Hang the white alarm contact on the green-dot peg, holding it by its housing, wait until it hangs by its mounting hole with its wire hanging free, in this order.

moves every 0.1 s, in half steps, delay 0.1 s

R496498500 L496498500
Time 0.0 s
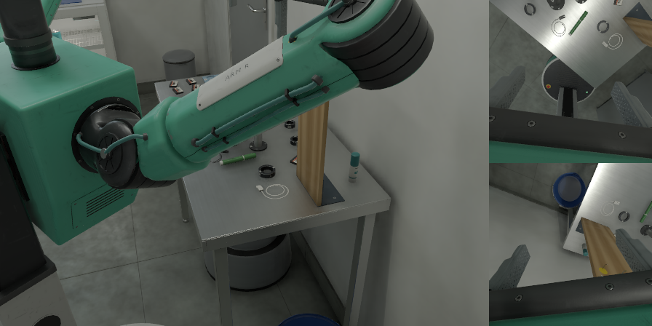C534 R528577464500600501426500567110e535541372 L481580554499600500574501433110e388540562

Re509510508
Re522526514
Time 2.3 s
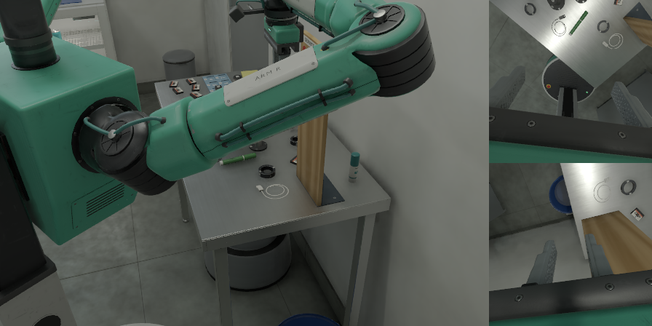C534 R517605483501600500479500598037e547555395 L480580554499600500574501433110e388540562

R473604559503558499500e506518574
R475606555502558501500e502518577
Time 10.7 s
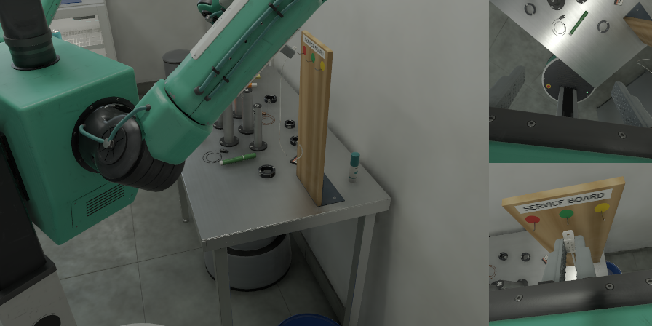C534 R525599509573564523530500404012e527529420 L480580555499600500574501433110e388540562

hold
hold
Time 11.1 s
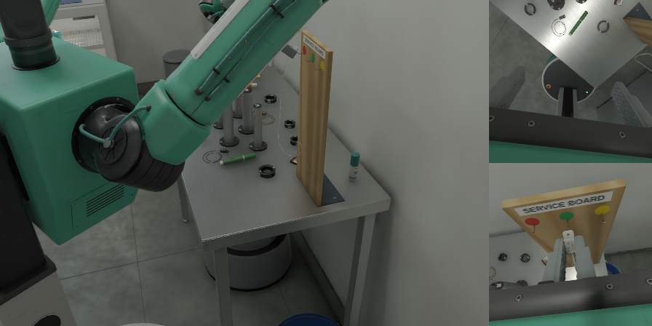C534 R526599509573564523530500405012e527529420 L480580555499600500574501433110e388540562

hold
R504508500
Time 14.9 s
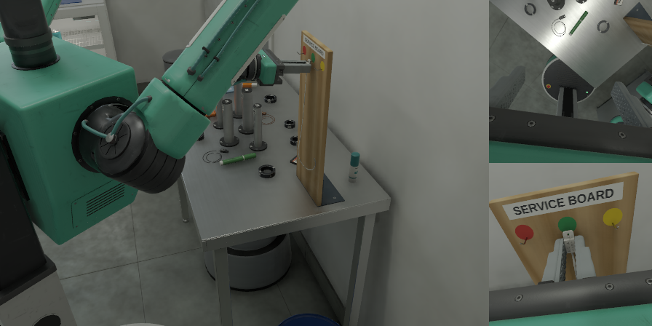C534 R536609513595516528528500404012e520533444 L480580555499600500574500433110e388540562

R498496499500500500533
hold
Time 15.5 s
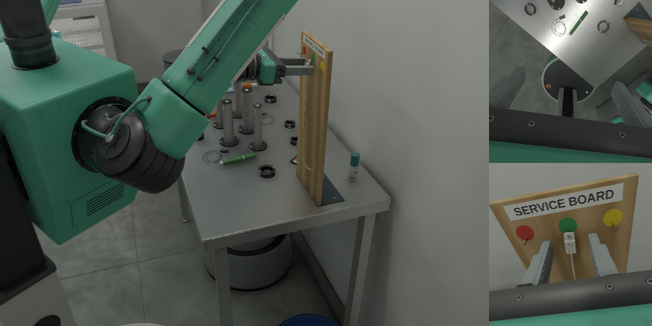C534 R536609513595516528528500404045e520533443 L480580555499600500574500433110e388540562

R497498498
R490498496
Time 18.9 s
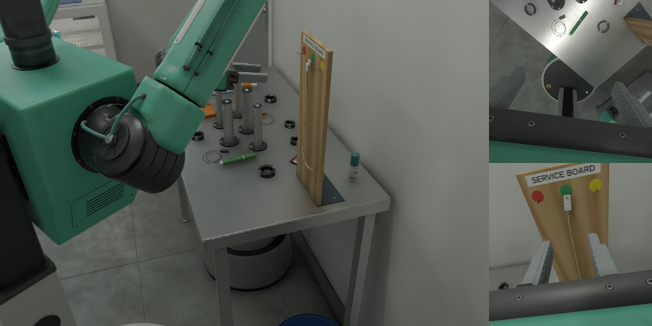C534 R508610505594521527528500404045e509530453 L480580555499600500574500433110e388540562

hold
hold
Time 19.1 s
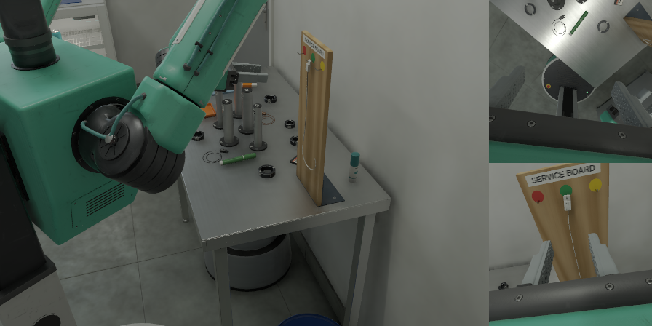C534 R508610505594521527528500404045e509530453 L480580555499600500574500433110e388540562

hold
hold
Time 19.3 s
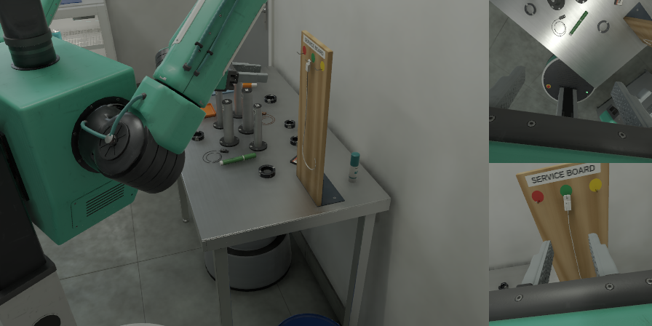C534 R508610505594521527528500404045e509530453 L480580555499600500574500433110e388540562

hold
hold
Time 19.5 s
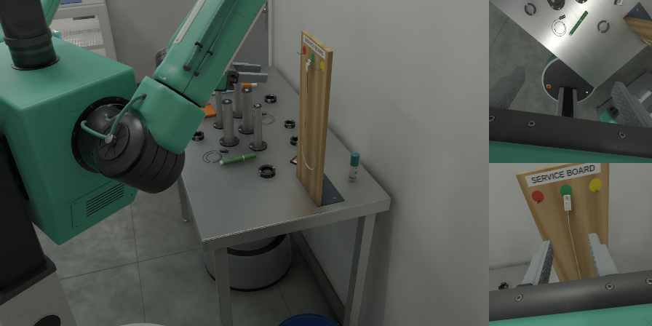C534 R508610505594521527528500404045e509530453 L480580555499600500574500433110e388540562

hold
hold
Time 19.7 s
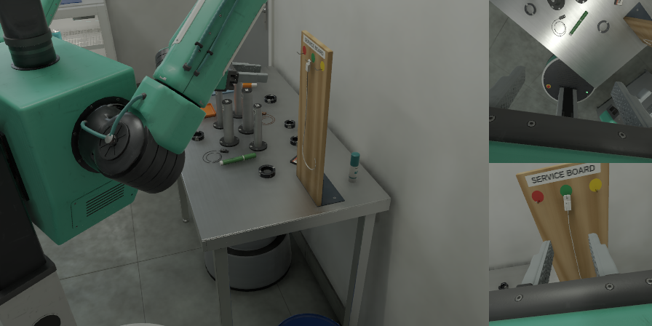C534 R508610505594521527528500404045e509530453 L480580555499600500574500433110e388540562

hold
hold
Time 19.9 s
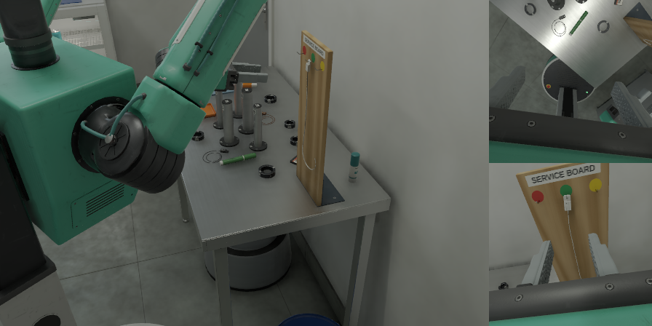C534 R508610505594521527528500404045e509530453 L480580555499600500574500433110e388540562

done
